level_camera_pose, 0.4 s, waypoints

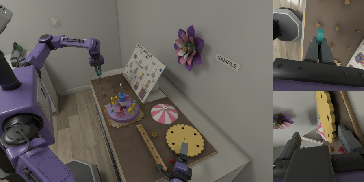R 212 686 385, 35 18 92, -6 98 -17, 94. L -276 592 947, 0 100 0, 92 0 40, 11. Camera 755, 0 63 78, 100 1 0
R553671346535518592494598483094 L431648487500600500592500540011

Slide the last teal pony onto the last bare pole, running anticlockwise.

L446634453500600500592500539000
